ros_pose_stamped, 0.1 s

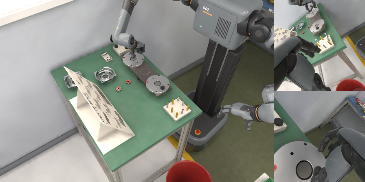R 365 -350 83, 0 2 -100, -98 -18 0, 19, tips 17 22 107, 26 71 109, 6 43 75, -13 40 67. L 449 380 241, 0 0 -100, 0 100 0, 96, tips 17 13 122, 29 -106 123, 6 -107 125, -18 -107 121. Base. Camera 1110 502 1124, -41 -47 -78, -74 68 -3
right_pose: {position: {x: 0.3653, y: -0.3503, z: 0.0835}, orientation: {x: -0.769, y: 0.639, z: 0.005, w: 0.007}}
right_gripper: {position: 0.0189}
right_thumb: {thumb_x: 0.0169, thumb_y: 0.0217, thumb_z: 0.1074}
right_index: {index_x: 0.0262, index_y: 0.0707, index_z: 0.1088}
right_middle: {middle_x: 0.0056, middle_y: 0.0434, middle_z: 0.0752}
right_ring: {ring_x: -0.0131, ring_y: 0.0400, ring_z: 0.0667}
left_pose: {position: {x: 0.4492, y: 0.3804, z: 0.2414}, orientation: {x: 0.002, y: -1.000, z: 0.001, w: 0.000}}
left_gripper: {position: 0.0960}
left_thumb: {thumb_x: 0.0169, thumb_y: 0.0127, thumb_z: 0.1220}
left_index: {index_x: 0.0291, index_y: -0.1060, index_z: 0.1235}
left_middle: {middle_x: 0.0056, middle_y: -0.1069, middle_z: 0.1246}
left_ring: {ring_x: -0.0180, ring_y: -0.1070, ring_z: 0.1210}
base: {forward: 0.0000, left: 0.0000, turn_left: 0.000}

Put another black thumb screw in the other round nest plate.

right_pose: {position: {x: 0.3663, y: -0.4065, z: 0.0794}, orientation: {x: -0.873, y: 0.488, z: 0.001, w: 0.002}}
right_thumb: {thumb_x: 0.0172, thumb_y: 0.0217, thumb_z: 0.1072}
right_index: {index_x: 0.0258, index_y: 0.0709, index_z: 0.1088}
right_middle: {middle_x: 0.0056, middle_y: 0.0434, middle_z: 0.0753}
right_ring: {ring_x: -0.0131, ring_y: 0.0400, ring_z: 0.0668}
left_pose: {position: {x: 0.4492, y: 0.3803, z: 0.2416}, orientation: {x: 0.002, y: -1.000, z: 0.000, w: 0.000}}
base: {forward: -0.0002, left: 0.0000, turn_left: 0.000}
